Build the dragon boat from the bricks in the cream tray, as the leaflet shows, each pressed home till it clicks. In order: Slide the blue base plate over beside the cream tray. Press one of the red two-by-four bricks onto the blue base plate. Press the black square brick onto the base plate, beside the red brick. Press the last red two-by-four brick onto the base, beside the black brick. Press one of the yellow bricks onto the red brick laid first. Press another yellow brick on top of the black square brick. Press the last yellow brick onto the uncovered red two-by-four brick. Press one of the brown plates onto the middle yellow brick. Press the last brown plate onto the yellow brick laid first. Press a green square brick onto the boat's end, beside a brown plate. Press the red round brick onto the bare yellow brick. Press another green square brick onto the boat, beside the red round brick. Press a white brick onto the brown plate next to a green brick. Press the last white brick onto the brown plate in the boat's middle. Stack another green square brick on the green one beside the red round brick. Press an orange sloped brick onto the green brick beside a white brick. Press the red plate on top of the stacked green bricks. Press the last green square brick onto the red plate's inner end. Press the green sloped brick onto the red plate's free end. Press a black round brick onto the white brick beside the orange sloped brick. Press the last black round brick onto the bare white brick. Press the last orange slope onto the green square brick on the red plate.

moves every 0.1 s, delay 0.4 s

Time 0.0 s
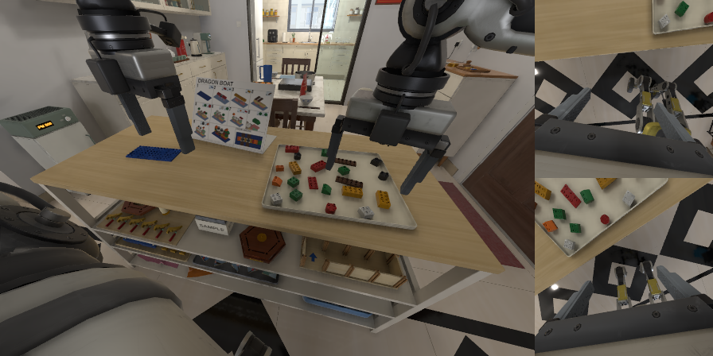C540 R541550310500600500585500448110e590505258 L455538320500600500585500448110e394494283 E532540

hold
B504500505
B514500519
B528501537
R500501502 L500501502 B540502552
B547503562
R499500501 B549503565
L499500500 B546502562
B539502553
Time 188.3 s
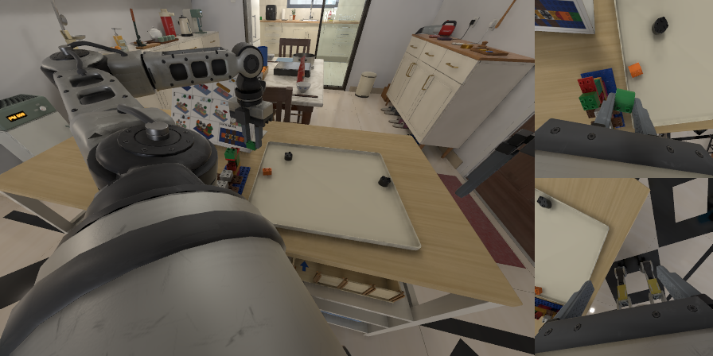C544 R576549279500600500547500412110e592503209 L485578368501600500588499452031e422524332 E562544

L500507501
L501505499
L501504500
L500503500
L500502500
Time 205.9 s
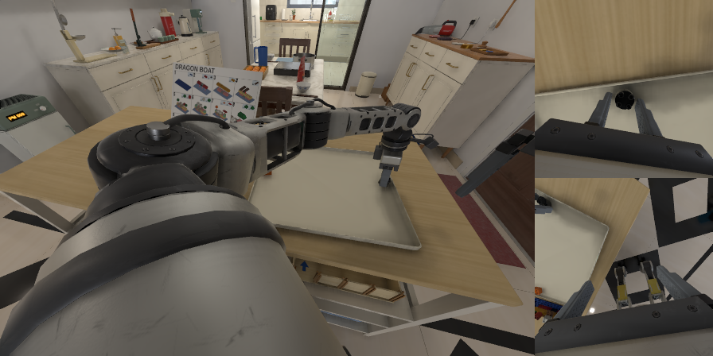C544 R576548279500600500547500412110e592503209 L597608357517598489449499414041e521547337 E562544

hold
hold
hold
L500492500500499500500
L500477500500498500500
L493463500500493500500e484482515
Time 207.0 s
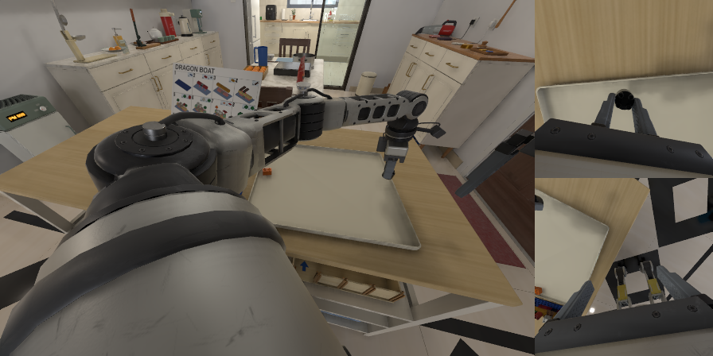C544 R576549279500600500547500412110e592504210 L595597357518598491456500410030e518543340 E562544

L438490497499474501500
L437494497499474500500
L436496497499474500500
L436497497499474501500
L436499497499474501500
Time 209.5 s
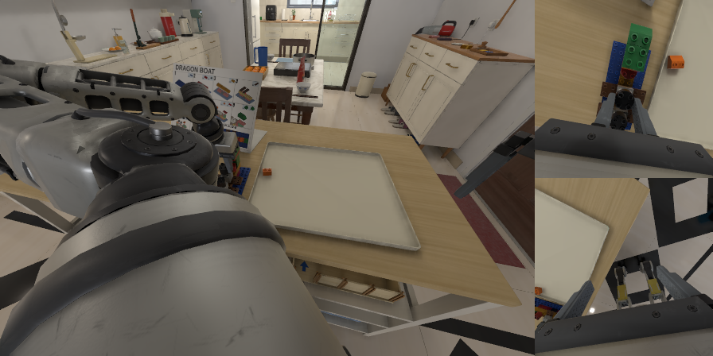C544 R576549279500600500547500412110e592504209 L467589350504598520599499484030e405516303 E562544

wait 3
L500501499
hold
L500502499
L500504500
L500506500
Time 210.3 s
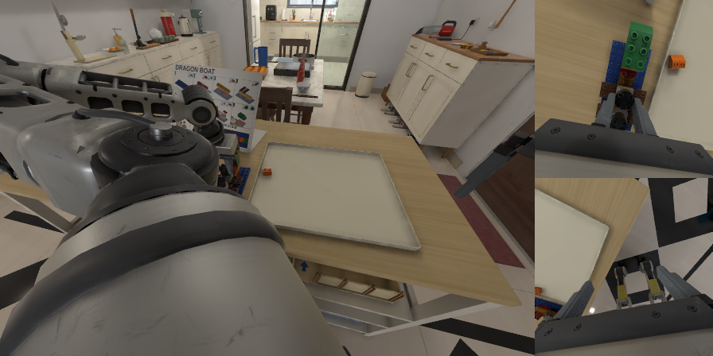C544 R576549279500600500547500412110e592504209 L467590350504598520599500484030e406516303 E562544

L500506500
L500508500e501505503
L500510500
L500510500
L500512500499500500500
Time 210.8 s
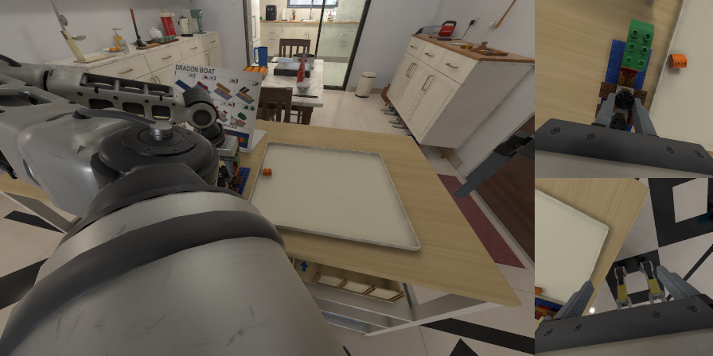C544 R576549279500600500547500412110e592504210 L467591350504598521599500484030e406516304 E562544

L500515500
L500516499
L500499500499500500500
hold
L500499502499500500500
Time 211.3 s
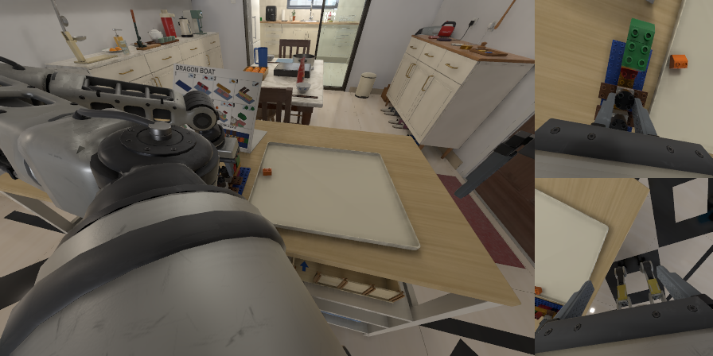C544 R576549279500600500547500412110e592504210 L467592351504597522599500484031e406517304 E562544

hold
L500499500
hold
L500499499499500500511
hold
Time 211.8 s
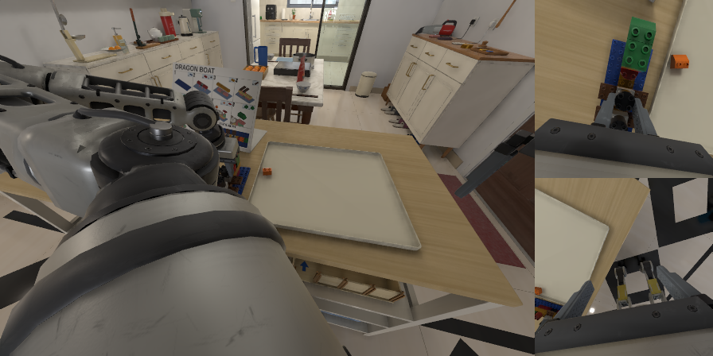C544 R576549279500600500547500412110e592503209 L467593350504598522599500484030e406516304 E562544

hold
L500501500
L500493500
L501479500500499500500
L509471505498497501500
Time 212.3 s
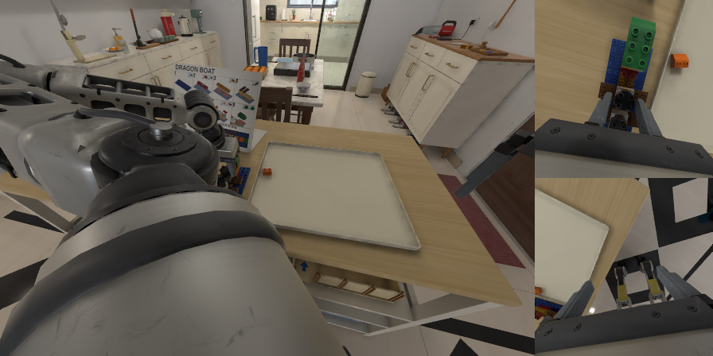C544 R576549279500600500547500412110e592503209 L467592350504598521599500484041e406516304 E562544

L524471515496495501500e514503535
L539480524494494501500e524509556
L547490529493494500500e536512564
L548504529493493500500e541515560
L546518527493493500500
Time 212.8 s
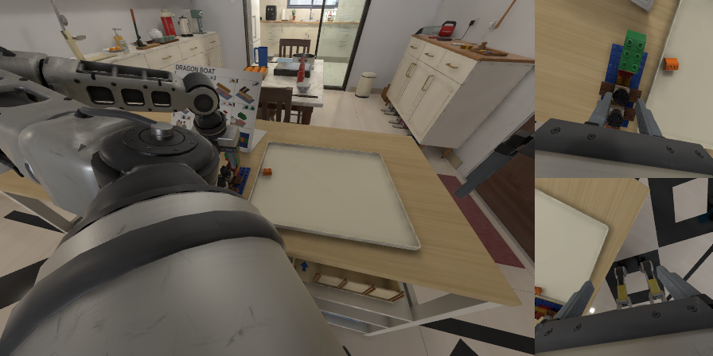C544 R576549279500600500547500412110e592503210 L470583352502598519599500487041e406515305 E562544

L537531522494493500500
L525541515495494500500
L513542508496495500500
L505536503497496500500
L501525501498497500500
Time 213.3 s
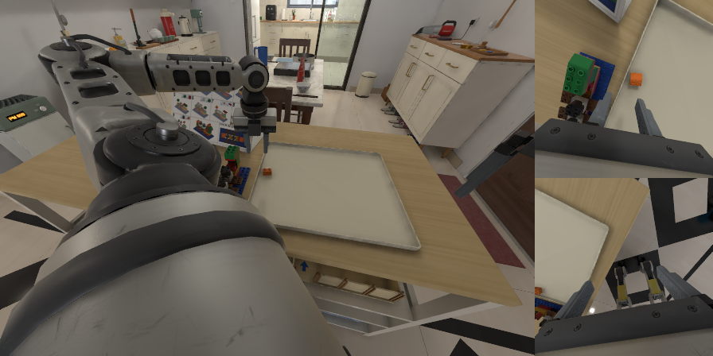C544 R576549279500600500547500412110e592503209 L493584366500600506600500499041e424522334 E562544

L500513500
hold
hold
hold
hold
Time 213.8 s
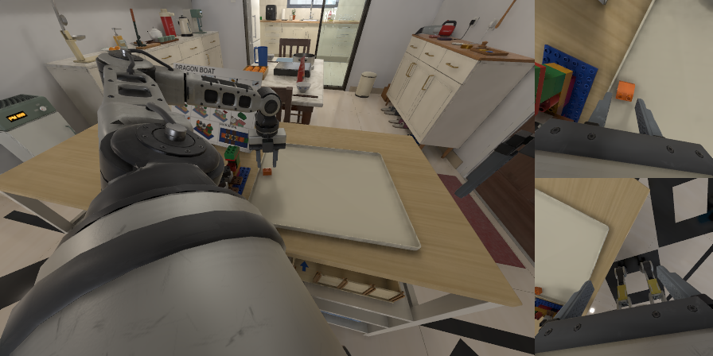C544 R576549279500600500547500412110e592503209 L499602369499600499600501507041e435527343 E562544

L501504501500500499500
L501508501
L501508500
L501506500501501500500
L500506500
L499506500500500500500
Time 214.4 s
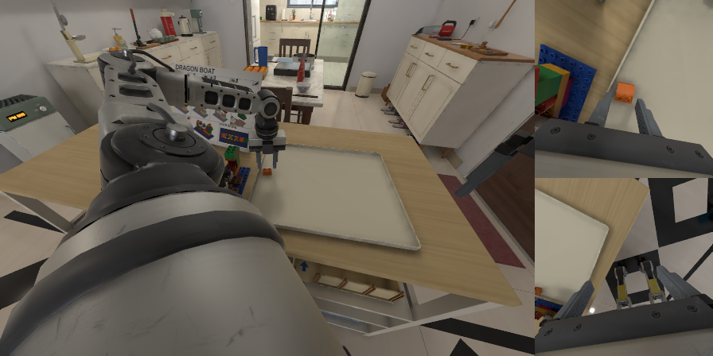C544 R576549279500600500547500412110e592503209 L499603369500600500600500507041e435527343 E562544

hold
L500501500
hold
hold
L500500500500500500460
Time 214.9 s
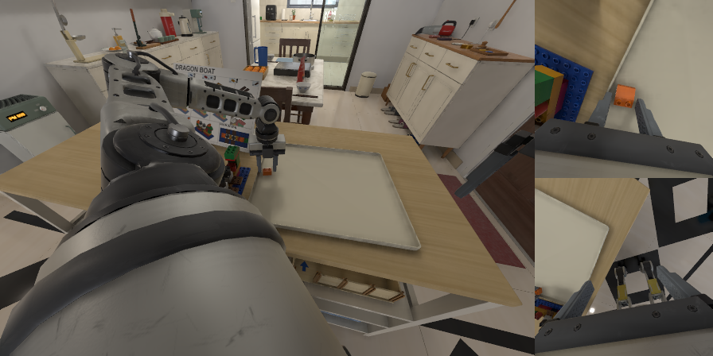C544 R576549279500600500547500412110e592503209 L499607369500600500600500507041e436527343 E562544

hold
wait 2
L500493500500502500500
L500479500500504500500
L500471500500514500500
L500473500500530500500
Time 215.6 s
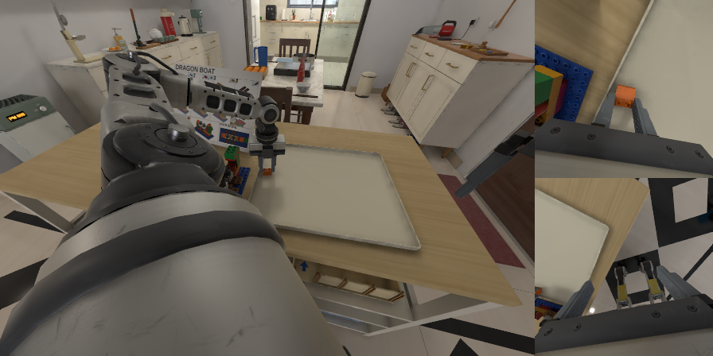C544 R576549279500600500547500412110e592503209 L499607369500600500600500507031e436527344 E562544

L499476500500541500500
L498478500500545500500
L497478500500545501500
L496478500500545501500e495501497
L495478500500545500500e494502496
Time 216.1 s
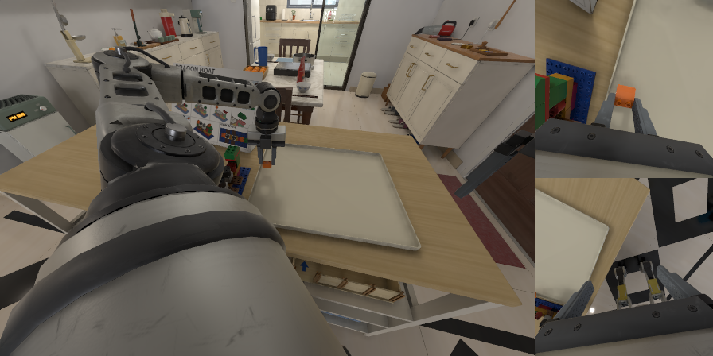C544 R576549279500600500547500412110e592503210 L499597369501600500599499484031e434526342 E562544

L493479500500545500500
L491480499500545500500
L489481499500545500500
L486483500500545500500
L482487500500545501500
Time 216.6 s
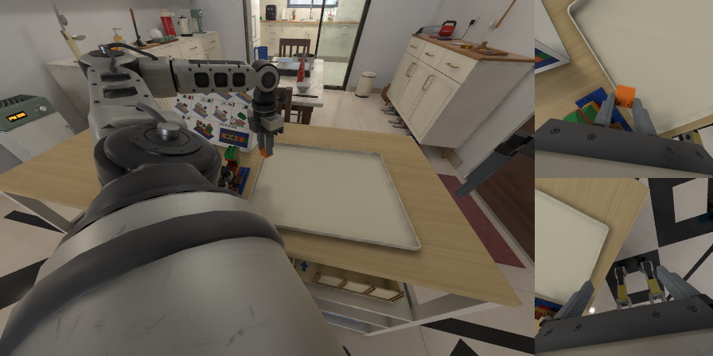C544 R576549279500600500547500412110e592503209 L497585369501600500555500416031e431525340 E562544

L480491499500545501500
L478495499500545500500e485499486
L478497499500545500500
L478499499500545500500
L477500499500545500500
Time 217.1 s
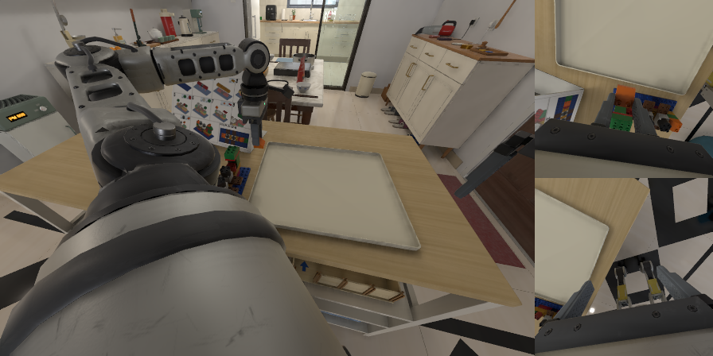C544 R576549279500600500547500412110e592503209 L490576369500600500476500403031e426523336 E562544

L477501500500545500500
L478503500500545500500e488500485
L480506499500545500500e489503486
L485507499501536500500
L493507500500518500500
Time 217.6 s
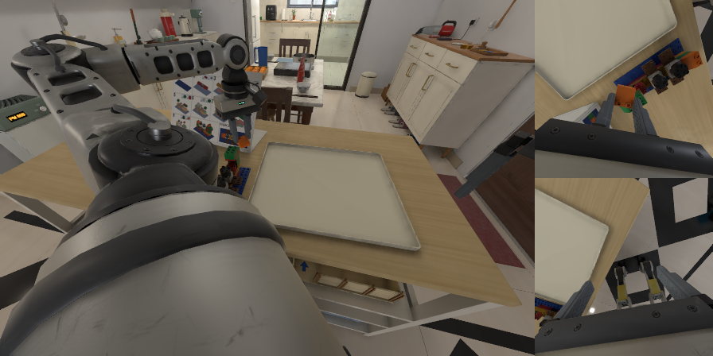C544 R576549279500600500547500412110e592504209 L478574368500600500412500452031e419522328 E562544

L499506500500505500500
L500505500
L500503500
L500503500
hold
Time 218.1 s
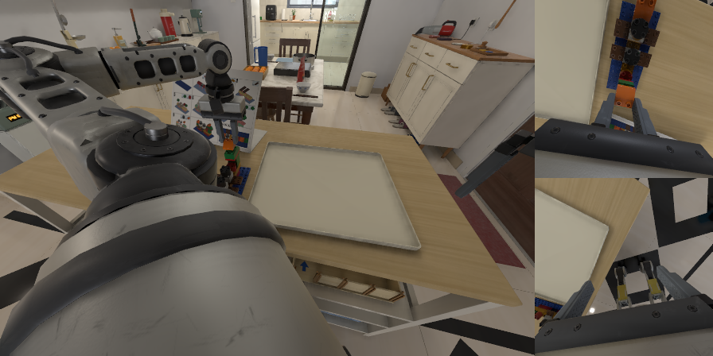C544 R576549279500600500547500412110e592503210 L470577368500600500401500515031e414522322 E562544

L500502500
hold
hold
hold
L500501500
